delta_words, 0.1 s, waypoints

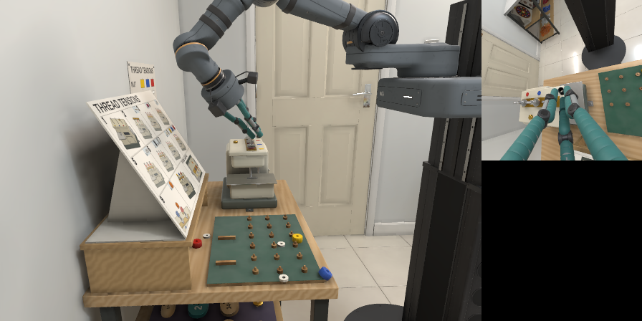R 41 163 907, 53 73 43, 57 7 -82, 15. Base. Camera 413, -1 26 96, 100 2 0

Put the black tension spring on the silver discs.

R left 18 up 13 away 48 tipnear 11 ccw 21 tipright 12 close 6 B500500500
